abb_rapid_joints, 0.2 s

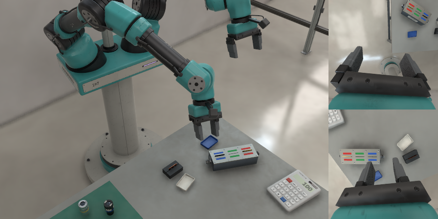R joints -15 57 71 128 -44 58, 767 -22 903, 44 -15 -88, -21 -98 6, 46. L joints -9 21 115 -45 31 -145, 625 254 1052, 39 -1 -92, -11 -99 -4, 94. Camera 1357 -553 1704, -64 40 -66, 54 84 -2
T_ROB_R: MoveAbsJ [-15.1,57.0,70.6,128.2,-43.8,57.7], vmax, fine, tool0;
T_ROB_R: g_MoveTo 45.9;
T_ROB_L: MoveAbsJ [-8.7,21.1,114.8,-45.2,30.8,-145.5], vmax, fine, tool0;
T_ROB_L: g_MoveTo 94.0;

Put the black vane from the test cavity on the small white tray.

T_ROB_R: MoveAbsJ [-15.8,61.8,64.5,126.1,-44.7,66.6], vmax, fine, tool0;
T_ROB_L: MoveAbsJ [-8.7,21.1,114.7,-45.1,30.8,-145.6], vmax, fine, tool0;
